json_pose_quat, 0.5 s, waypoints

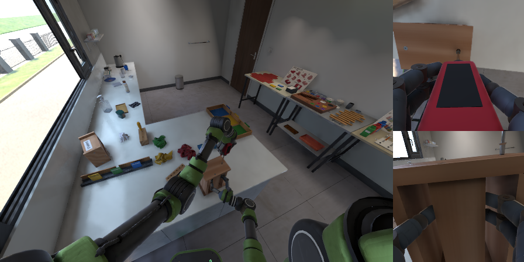R 512 -182 1003, 95 32 0, 32 -95 0, 53, tips 0 -34 144, 12 36 146, -12 37 146. L 586 -233 1203, -1 2 -100, 29 -96 -2, 35, tips 0 27 144, 12 -27 146, -12 -24 146. Base. Head -6 43. Camera 114 -10 1827, 72 -7 -69, -10 -99 0
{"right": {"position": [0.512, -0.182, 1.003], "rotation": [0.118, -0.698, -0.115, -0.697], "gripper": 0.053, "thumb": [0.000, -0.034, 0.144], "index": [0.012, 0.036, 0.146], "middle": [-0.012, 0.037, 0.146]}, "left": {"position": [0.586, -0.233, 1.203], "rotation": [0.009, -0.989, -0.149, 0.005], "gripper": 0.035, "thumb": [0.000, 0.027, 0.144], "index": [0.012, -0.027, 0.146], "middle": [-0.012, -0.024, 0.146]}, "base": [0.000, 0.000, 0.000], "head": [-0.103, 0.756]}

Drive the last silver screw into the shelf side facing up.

{"right": {"rotation": [0.118, -0.697, -0.115, -0.698], "gripper": 0.038, "thumb": [0.000, 0.003, 0.131], "index": [0.012, 0.004, 0.135], "middle": [-0.012, 0.005, 0.137]}, "left": {"position": [0.586, -0.232, 1.190], "rotation": [0.009, -0.990, -0.137, 0.004], "gripper": 0.020, "thumb": [0.000, -0.009, 0.127], "index": [0.012, 0.004, 0.135], "middle": [-0.012, 0.004, 0.135]}}
